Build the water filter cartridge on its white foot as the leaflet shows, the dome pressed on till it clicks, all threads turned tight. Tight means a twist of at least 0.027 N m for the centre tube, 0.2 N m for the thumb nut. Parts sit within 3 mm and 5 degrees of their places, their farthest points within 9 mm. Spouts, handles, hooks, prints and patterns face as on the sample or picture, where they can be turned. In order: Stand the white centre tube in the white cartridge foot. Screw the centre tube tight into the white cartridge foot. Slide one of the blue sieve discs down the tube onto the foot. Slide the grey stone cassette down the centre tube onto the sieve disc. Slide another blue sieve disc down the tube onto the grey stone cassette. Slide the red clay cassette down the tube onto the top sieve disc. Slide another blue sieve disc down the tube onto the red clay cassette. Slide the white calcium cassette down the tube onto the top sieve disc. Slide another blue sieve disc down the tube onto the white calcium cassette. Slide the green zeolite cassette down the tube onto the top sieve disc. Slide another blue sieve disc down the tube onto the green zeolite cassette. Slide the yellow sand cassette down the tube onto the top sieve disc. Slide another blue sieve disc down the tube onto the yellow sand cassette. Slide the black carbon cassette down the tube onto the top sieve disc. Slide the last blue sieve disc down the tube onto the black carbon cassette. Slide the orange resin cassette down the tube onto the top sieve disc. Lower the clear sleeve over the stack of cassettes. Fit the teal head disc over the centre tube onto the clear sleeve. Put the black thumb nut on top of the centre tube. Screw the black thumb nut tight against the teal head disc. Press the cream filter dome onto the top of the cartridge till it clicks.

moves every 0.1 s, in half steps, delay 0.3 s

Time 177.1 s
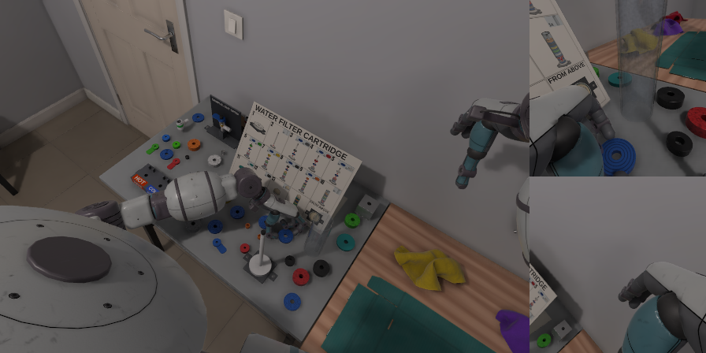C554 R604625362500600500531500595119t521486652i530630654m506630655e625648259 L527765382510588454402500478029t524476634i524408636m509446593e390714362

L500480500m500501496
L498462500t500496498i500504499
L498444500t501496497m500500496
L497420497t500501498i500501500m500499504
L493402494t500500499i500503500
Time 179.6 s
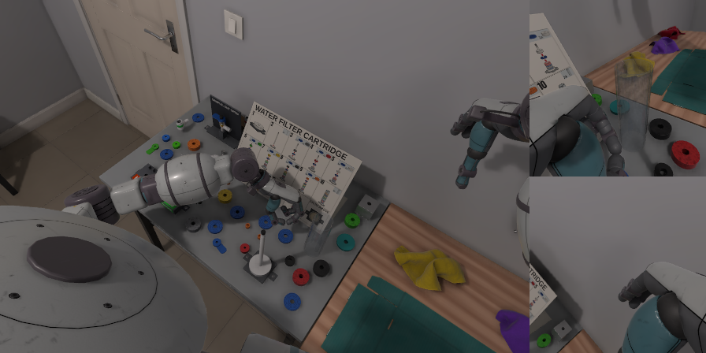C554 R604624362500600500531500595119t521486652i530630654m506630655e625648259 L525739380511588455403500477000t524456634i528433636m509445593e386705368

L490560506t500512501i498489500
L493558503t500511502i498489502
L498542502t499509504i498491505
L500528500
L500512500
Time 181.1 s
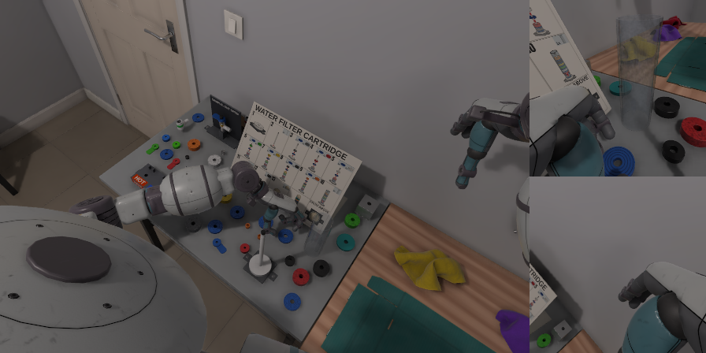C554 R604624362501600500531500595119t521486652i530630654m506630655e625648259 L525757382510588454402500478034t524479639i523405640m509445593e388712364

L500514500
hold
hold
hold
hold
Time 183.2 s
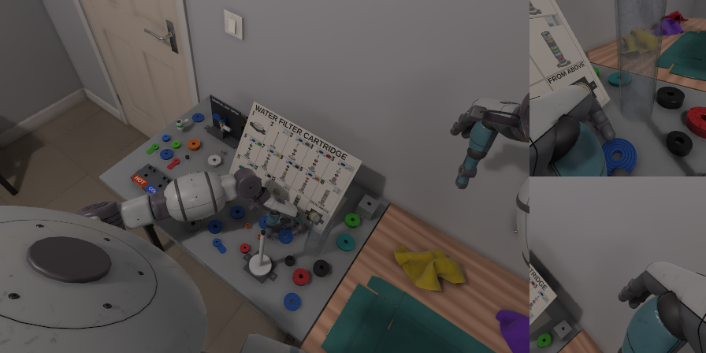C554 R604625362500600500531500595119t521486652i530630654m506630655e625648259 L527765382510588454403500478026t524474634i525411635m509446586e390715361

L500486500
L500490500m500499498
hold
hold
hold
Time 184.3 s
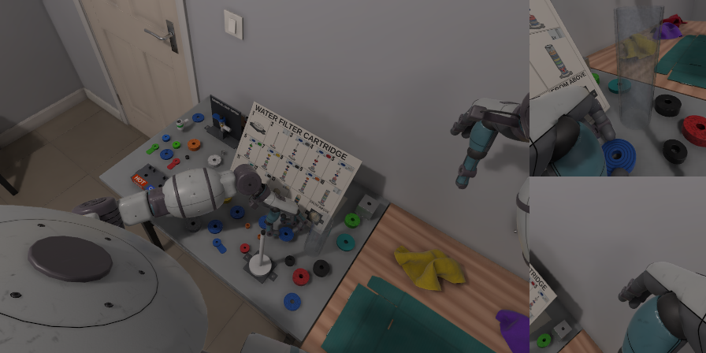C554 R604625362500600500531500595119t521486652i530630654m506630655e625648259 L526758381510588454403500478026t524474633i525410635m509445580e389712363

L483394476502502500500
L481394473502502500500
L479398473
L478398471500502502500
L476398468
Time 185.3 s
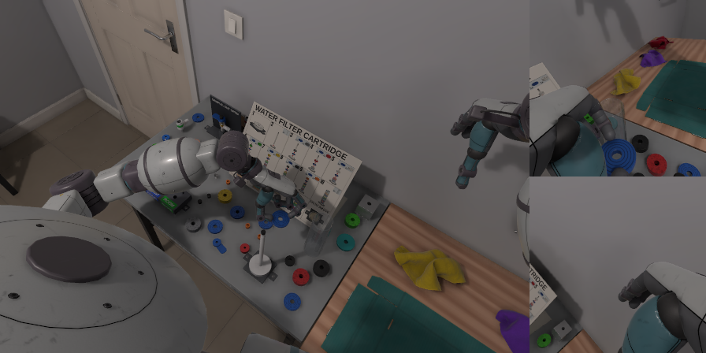C554 R604625362500600500531500595119t521486652i530630654m506630655e625648259 L517708368509590458402500479026t524474633i525410635m509445580e379695374

L462504459492498500500
L477510476
L492508490496500499500
hold
hold
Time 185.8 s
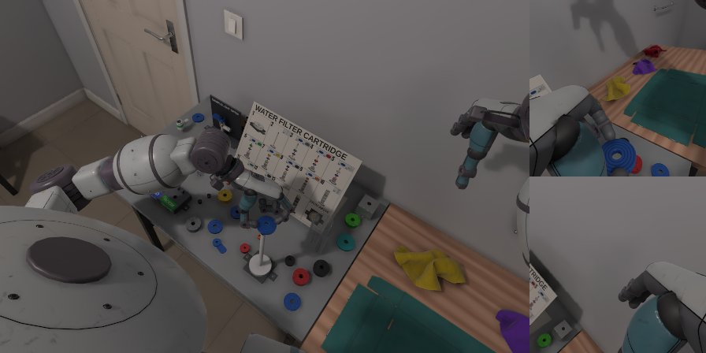C554 R604625362500600500531500595119t521486652i530630654m506630655e625648259 L506696355510589456403500478026t524474633i525410635m509445580e369691373

L500500500
hold
hold
hold
L498502500
hold
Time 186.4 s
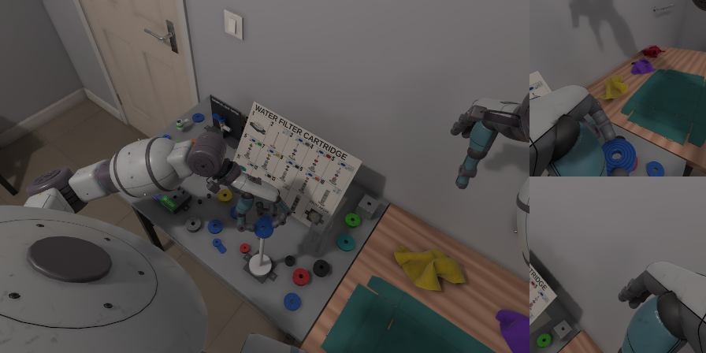C554 R604624362500600500531500595119t521486652i530630654m506630655e625648259 L505697354511588454403500478026t524474633i525410635m509445580e367692372

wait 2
L500508500
L502516500502500498500
L502524500
L500530500
L500542502
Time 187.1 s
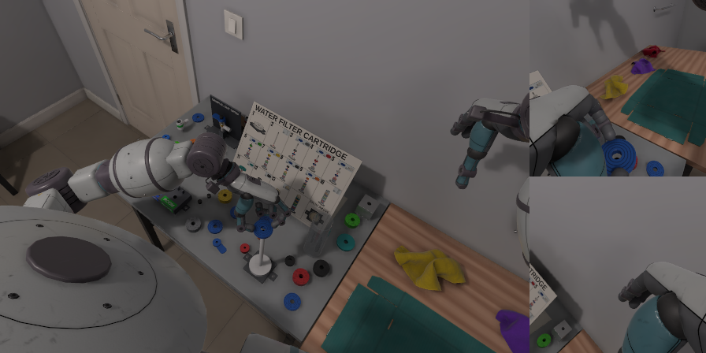C554 R604624362500600500531500595119t521486652i530630654m506630655e625648259 L505698353511588454403500478026t524474633i525410635m509445580e367692371

L500558500
L500578500
L498592500
L500600500
L500604500
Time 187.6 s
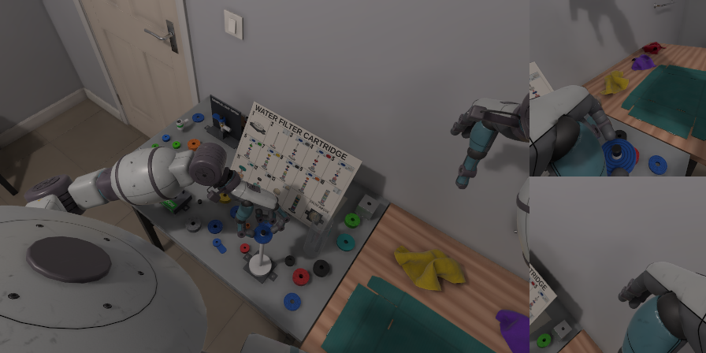C554 R604624362500600500531500595119t521486652i530630654m506630655e625648259 L505708354511589455403501478026t524474633i525410635m509445580e365697368

L500606500
L500604500e490530469
L500592500e493524474
L500580500e496522479
L500562500
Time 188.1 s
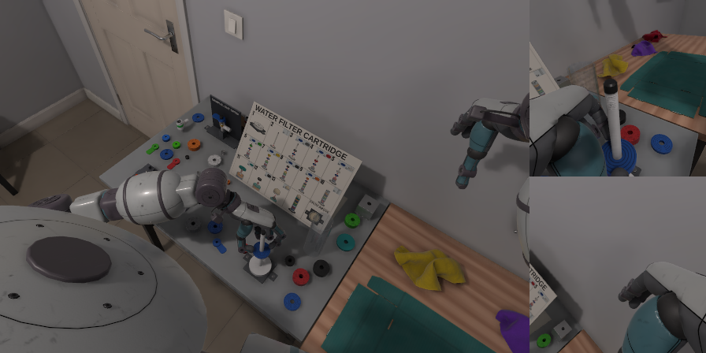C554 R604624362500600500531500595119t521486652i530630654m506630655e625648259 L505734354511589455402501478026t524474633i525410635m509445580e362707359

L500542500
L500526500
L498518500
L498514500
L500512502
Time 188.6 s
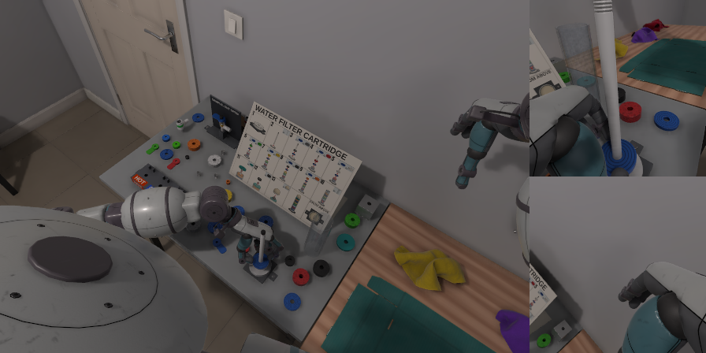C554 R604624362501600500531500595119t521486652i530630654m506630655e625648259 L505753354511589455402501478026t524474633i525410635m509445580e361712353

L500512500
L500512500
L500508500
hold
hold
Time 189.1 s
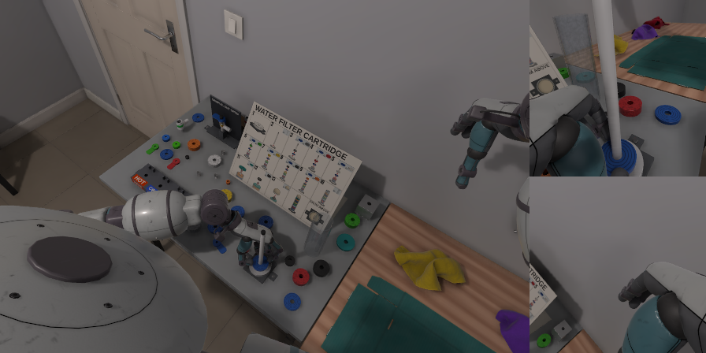C554 R604625362500600500531500595119t521486652i530630654m506630655e625648259 L505757354511589455403501478026t524474633i525410635m509445580e361713352

Lt500498499i500503499
L500498500t500501500i500501500
L500496500i500499500
L500494502
L496494507t500502500i500497500m500500501
L491494514t499504505i499495504m500501506
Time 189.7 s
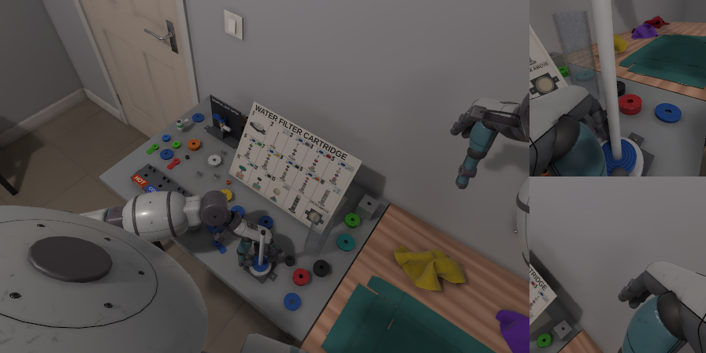C554 R604625362500600500531500595119t521486652i530630654m506630655e625648259 L505758354511589455403501478026t524474633i525410635m509445580e361713352

L472490527498496500500t497507510i498495507m500500507
L451486536498492500500t496505510i498496509m500500507
L429488544496488499500t498505507i498496507m500500507
L416494545496486499500t499502503m500500506
L408498545496484499500
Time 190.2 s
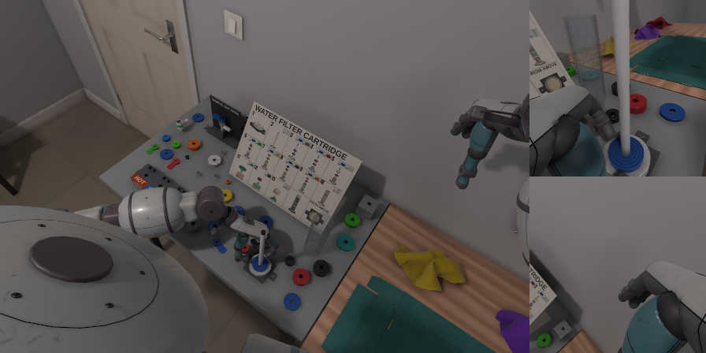C554 R604625362500600500531500595119t521486652i530630654m506630655e625648259 L501756358512588455403501476035t523480640i524404641m509445586e359712352

L408496545496482499500t501500500
L408494545496482499500e422452473
L410494546496482499500e426448474
L408492545496482499500
L407492543496482499500
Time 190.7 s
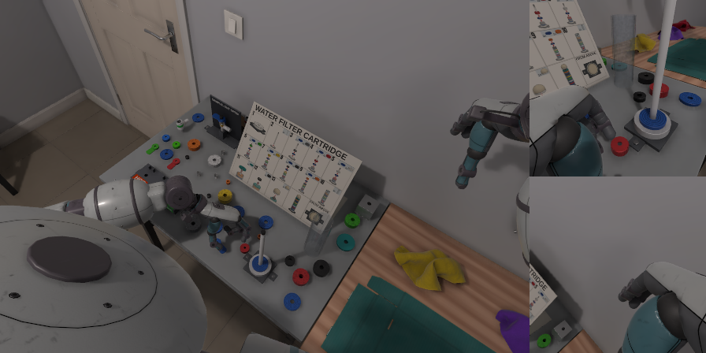C554 R604625362500600500531500595119t521486652i530630654m506630655e625648259 L478754370519587454407501462039t522483645i522401646m509445592e339703346

L407490541498482500500
L409490539498482500500
L420490536498482500500
L434492531498486500500
L454500521498490502500
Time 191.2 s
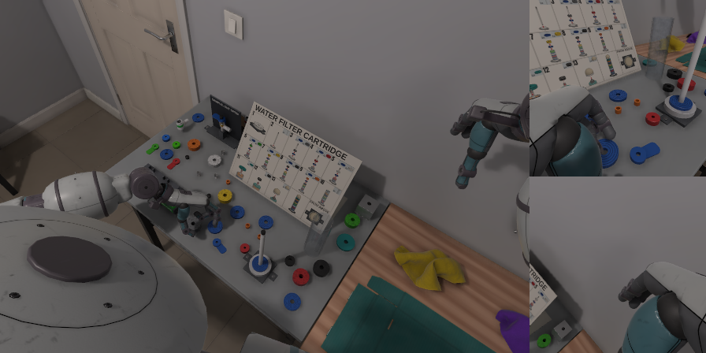C554 R604625362500600500531500595119t521486652i530630654m506630655e625648259 L454752382528586456415501447040t522483645i522401646m509445592e321689338

L475506513
L489508504500498500500
hold
L500500500
hold
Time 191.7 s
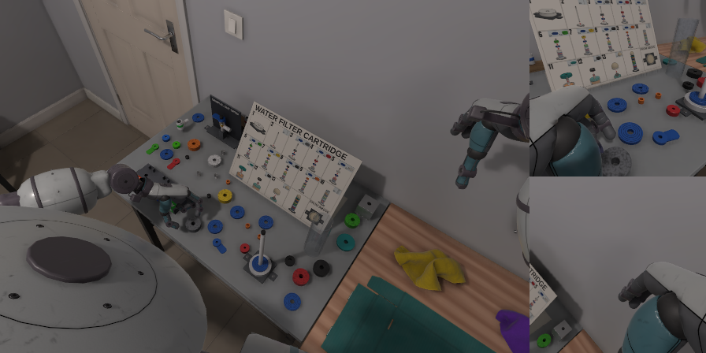C554 R604625362500600500531500595119t521486652i530630654m506630655e625648259 L441751388532585458421500439040t522483645i522401646m509445592e312680332

hold
hold
hold
L502500500
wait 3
L509502506
L516508512
L516526512
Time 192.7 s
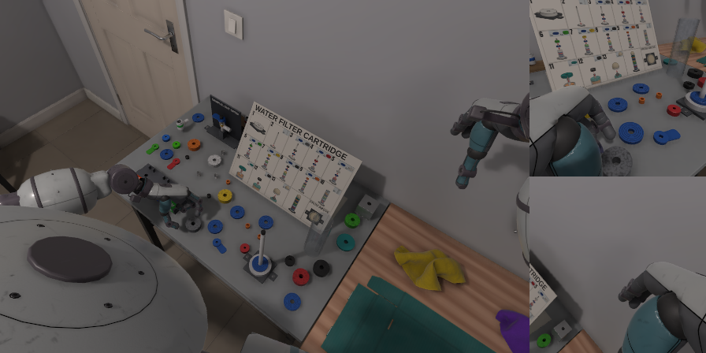C554 R604625362500600500531500595119t521486652i530630654m506630655e625648259 L441751388532585458421500439040t522483645i522401646m509445592e312680332

L510542508
L505544503e513518505
L500532502
L498522502
L500516498
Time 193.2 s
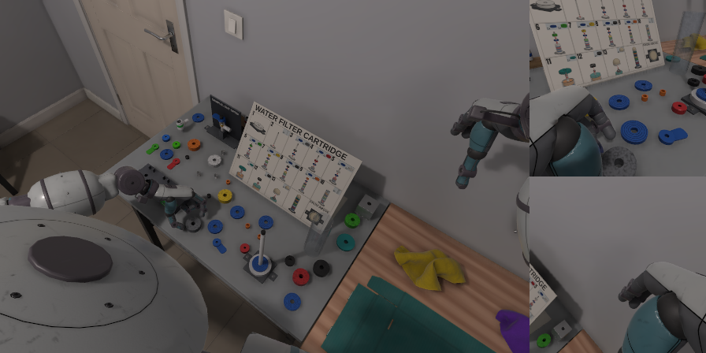C554 R604625362500600499531500595119t521486652i530630654m506630655e625648259 L444757390532585458421500439040t522483645i522401646m509445592e316685333

hold
L500502500
hold
hold
L500506498t500499497i500502497
L503512495t502495492i502505492
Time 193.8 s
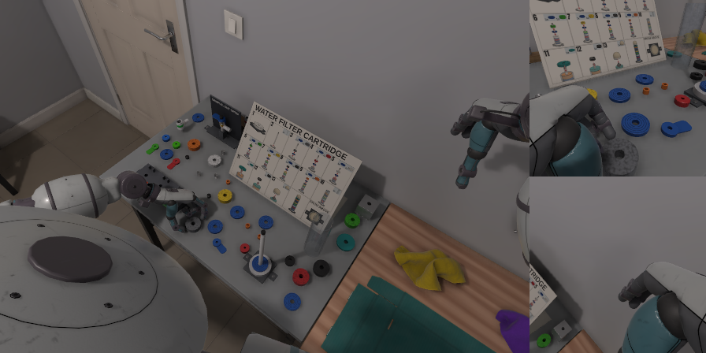C554 R604625362500600500531500595119t521486652i530630654m506630655e625648259 L444762390532585458421500439040t522483645i522401646m509445592e317687334

L505514495t502495492i502504492
L505512495t501495492i501504492
L502506498t500496495i501504496m500500501
L500504498t500496497i501504498
Li500504499
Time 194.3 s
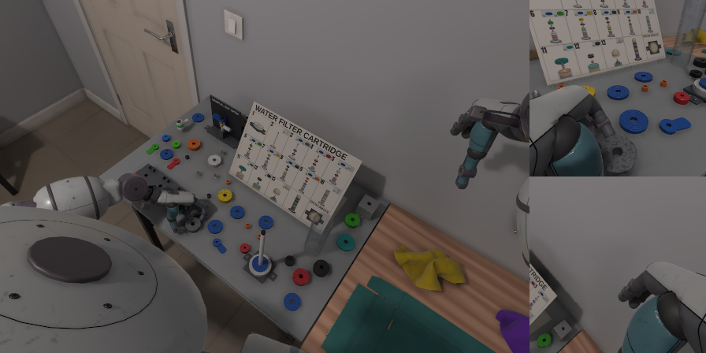C554 R604625362500600500531500595119t521486652i530630654m506630655e625648259 L445764389532585458421500439032t524478637i524406639m509445592e317688333

Lt500501503i500499500
Lt500499502i500502499m500500497
Lt500498501m500501496
L500496500
L502488500t500496497i500504499m500500496
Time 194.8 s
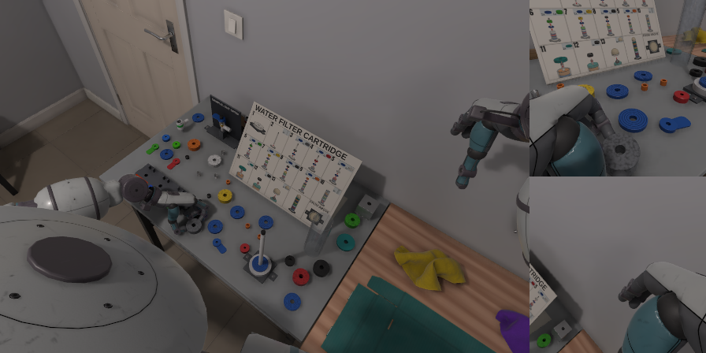C554 R604624362500600500531500595119t521486652i530630654m506630655e625648259 L445765389532585458421500439029t524476635i524409636m509445593e317689333

L502472498m500500496
L505458497m500500496
L514438493500502500500t501495498i501505499m500500496
L525422487m500500496
L539414480500504500500m500500496
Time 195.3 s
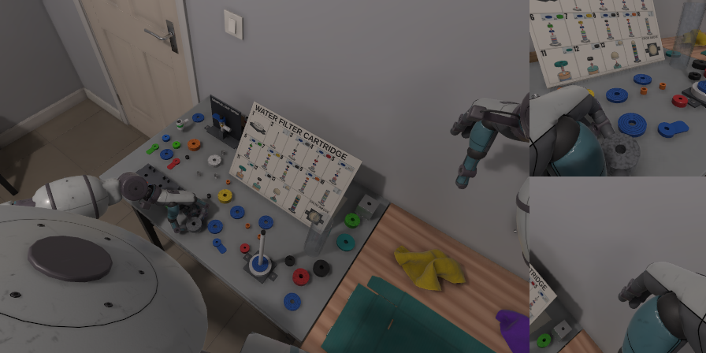C554 R604625362500600500531500595119t521486652i530630654m506630655e625648259 L445761389532585458421500439027t524475634i525410635m509446586e317688333

L549414474500506500500
L556418469500508500500m500499497
L563422467500508500500e525502534
L567428466500508500500e535506538
L569430464500508500500
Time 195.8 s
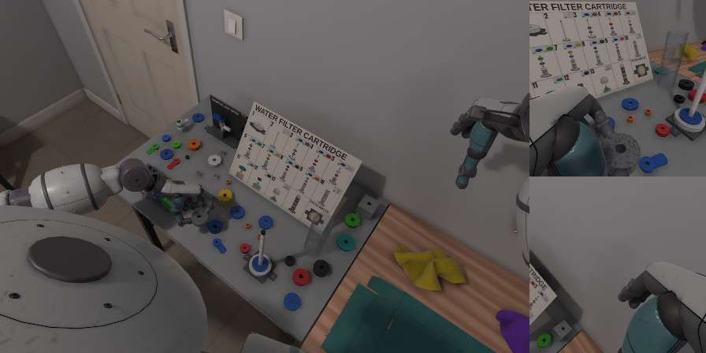C554 R604625362501600499531500595119t521486652i530630654m506630655e625648259 L454740384531585458419500442027t525475634i525410635m509446581e317683337

L570430462498508500500
L568432460498508500500
L568432462500508500500
L570432460500508500500
L570432460500510500500
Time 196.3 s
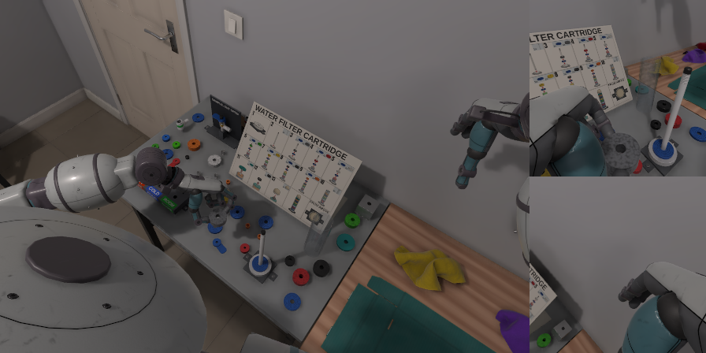C554 R604625362501600499531500595119t521486652i530630654m506630655e625647259 L472721374527585456415500447027t525475634i525410635m509445579e326685347

L569432458500510500500
L569436456500510500500
L571444454500510498500e581504553
L567460455498510498500
L558478460498508500500
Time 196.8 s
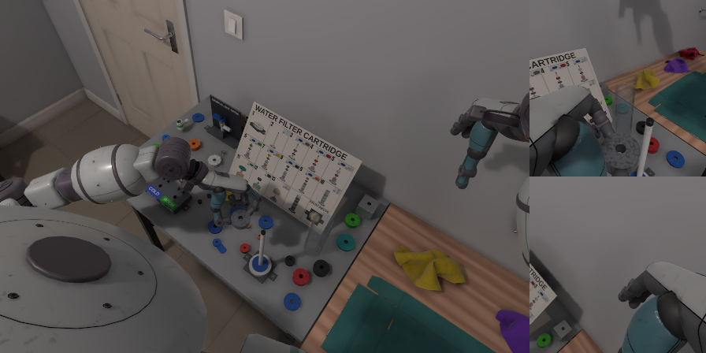C554 R604625362501600499531500595119t521486652i530630654m506630655e625647259 L490703363523586454411499454027t525475634i525410635m509445579e343689360

L541498472498506500500
L521510486
L505510495
hold
hold
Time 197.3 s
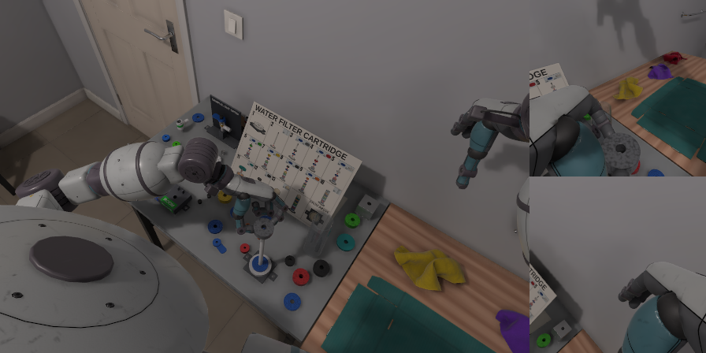C554 R604625362500600499531500595119t521486652i530630654m506630655e625648259 L505697353520585452408499461027t525475634i525410635m509445579e362692370

hold
L499506506497500497500
L497510512
L495516511497500497500
L497520505
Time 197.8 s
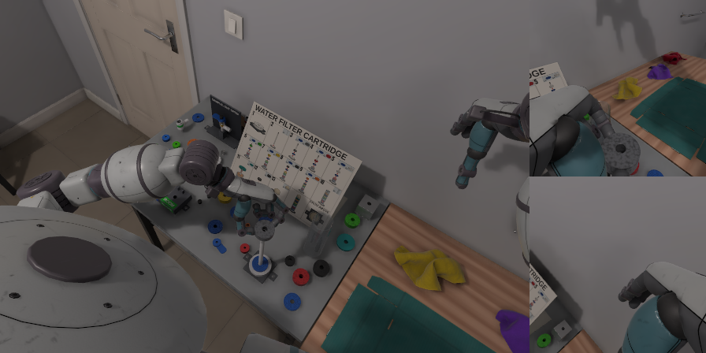C554 R604625362500600500531500595119t521486652i530630654m506630655e625648259 L505698353521585451408500461027t525475634i525410635m509445579e361693369

L498530502t499496499i501506498m500499499
L500536502
L500552500
L500568500
L500588500
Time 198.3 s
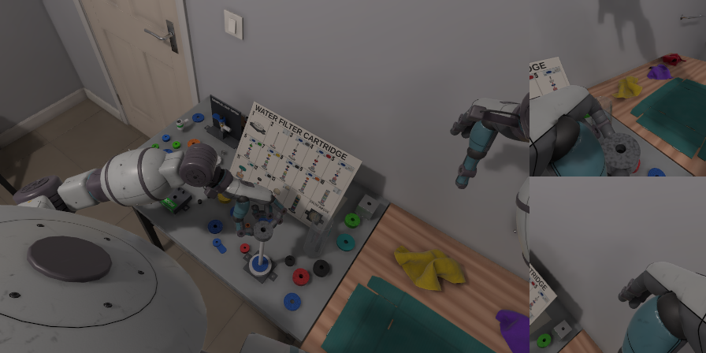C554 R604624362500600500531500595119t521486652i530630654m506630655e625648259 L504704355522584450408500461028t524475634i525410635m509444579e360695366

L500600502
L500608500
L500610500e489530465
L500606500e492528470
L498598500e496528472
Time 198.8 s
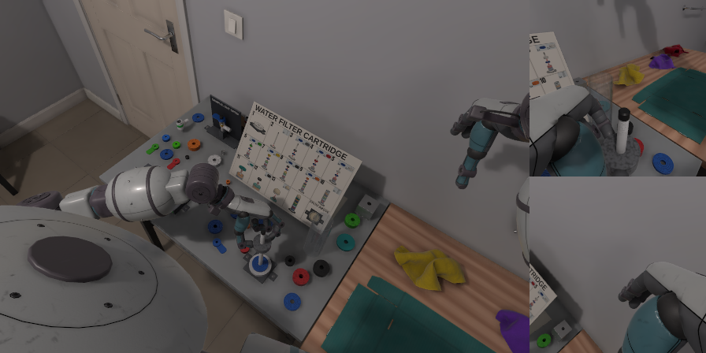C554 R604625362500600500531500595119t521486652i530630654m506630655e625648259 L504725355521583449408500462028t524475634i525410635m509444578e357703360

L498580500e499526477
L500556500e500516482
L500534500e501510488
L500520498e499506494
L500514500
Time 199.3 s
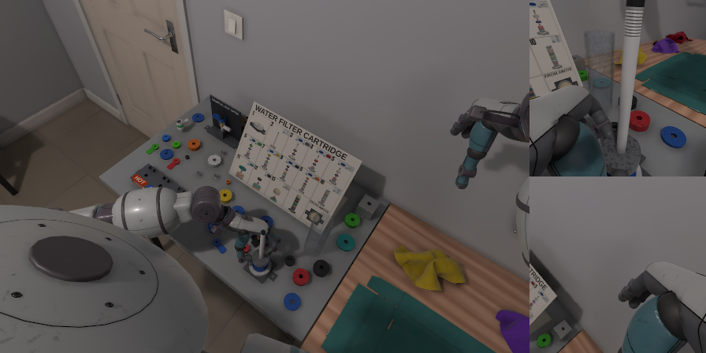C554 R604625362501600500531500595119t521486652i530630654m506630655e625648259 L504750355521583449408500462027t524475634i525410635m509444578e356710352

L500514500500500500500
L500514500
L500512500
L500506500
hold
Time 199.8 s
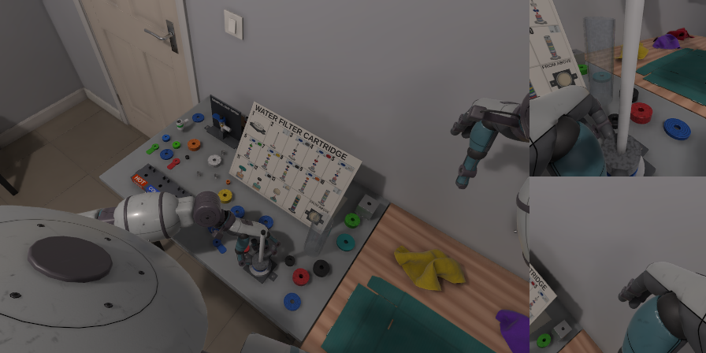C554 R604625362500600500531500595119t521486652i530630654m506630655e625648259 L504756355522583449408500461027t524475634i525410635m509444578e356712350

hold
Lt500498499i500503499
L500498500t500499500i500501500
L500496500t500501500i500499500
L500494502
L498494510t500502500i500499500
L497494522500504500500t500502500i500498500
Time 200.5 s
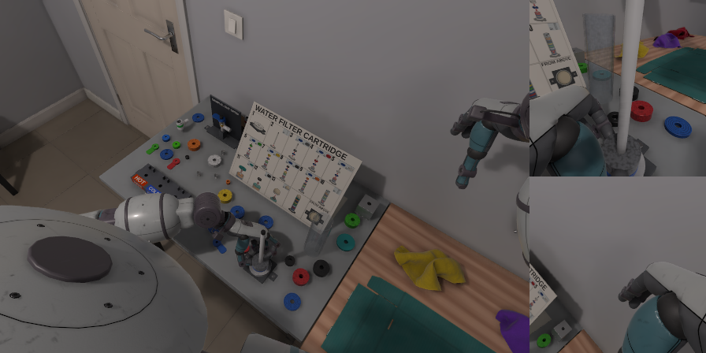C554 R604625362500600500531500595119t521486652i530630654m506630655e625648259 L504757355522583449408500461027t524475634i525410635m509444578e356713349

L499496543500514500500t497505506i498495506m500501506
L504498564502524500500t498505508i498493509m500501507
L508498584502530502500t497504507i498496507m500500507
L508498594502534502500t500502504i499498504m500500507
L509496598502538500500t501500501m500500507
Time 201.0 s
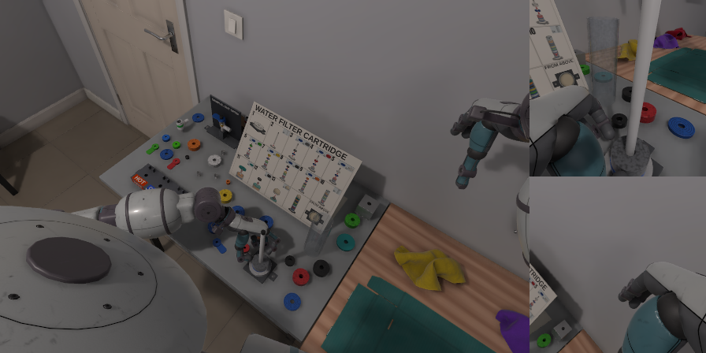C554 R604624362501600500531500595119t521486652i530630654m506630655e625648259 L504755359519584449406501465032t523478635i524407636m509444579e358711352

L507496598502538500500m500501506
L507496590502534500500t501500500
L506498577503528503500
L503504550503520503500
L502508529502512500500
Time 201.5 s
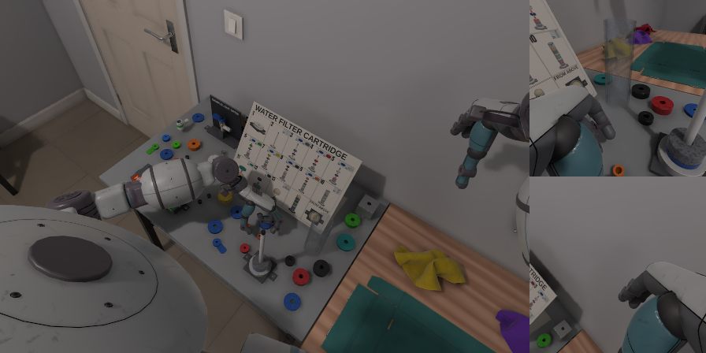C554 R604625362501600499531500595119t521486652i530630654m506630655e625648259 L505755383503584446400501496038t522481643i522402644m509445591e376706365

L500508510
L499502504
hold
hold
L508504500t501498497i501501497e507494506
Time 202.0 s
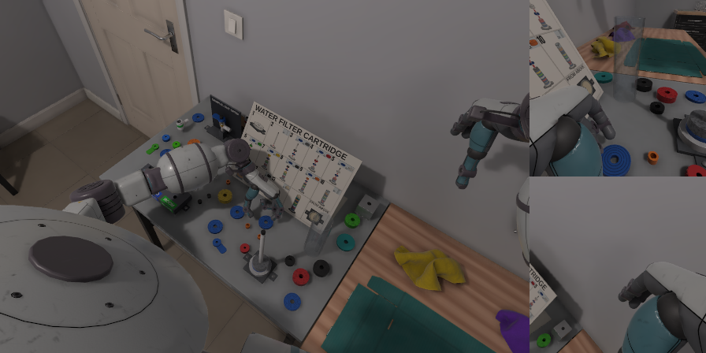C554 R604625362501600499531500595119t521486652i530630654m506630655e625648259 L505755395494585447401501513038t523482643i522402644m509446592e389703371

L517506498t500498500i500502500
L521516498t500496499i500504499m500500498
L517530498t500500499i500501500m500500501
L511532498t500498499i500502499m500500499
L502526498t500496499i500503499m500500496
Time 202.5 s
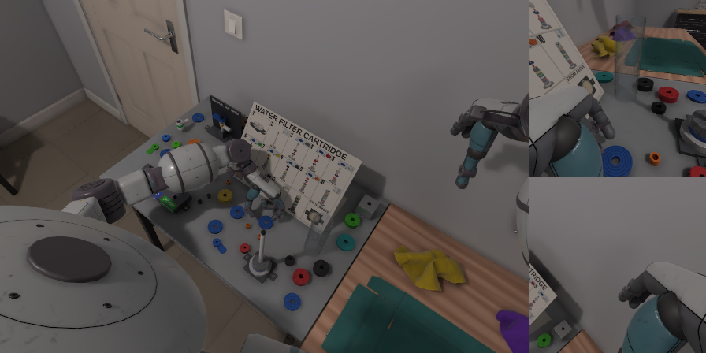C554 R604624362501600500531500595119t521486652i530630654m506630655e625648259 L507756395494585447401500512036t523480641i523403643m509446592e391702372

L500520500t500496500m500501496
L500514500m500500496
L500506500t500504500i499497500m500500504
Lt500501500i500499500m500500503
Lt500499499i500501499m500500498
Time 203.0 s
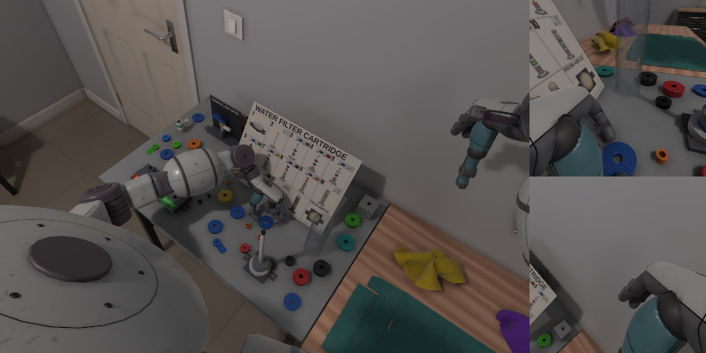C554 R604624362501600500531500595119t521486652i530630654m506630655e625648259 L509763395494585447401500512029t523476640i523408642m509446588e395705370

Lt500498499m500500496
Lm500500496
L500506498i500501499m500500496
L499508496m500500496
L499510496500500502500t499498499i500501499m500500496
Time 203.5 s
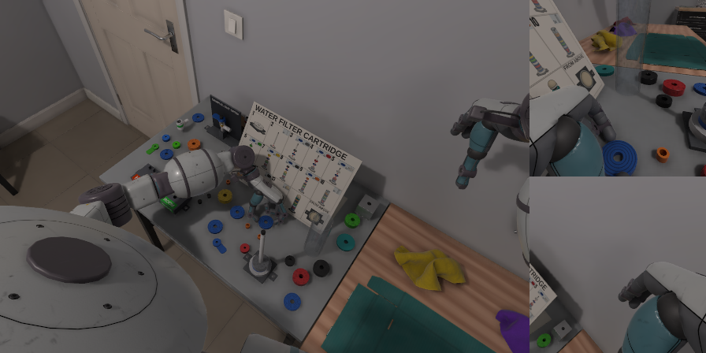C554 R604625362500600500531500595119t521486652i530630654m506630655e625648259 L509764395494585447401500512029t524476639i524408641m509446587e394705370

L499510496m500500496
Lt499498499i500502499
Lm500499497
hold
Lt499498499i500502499m500499498
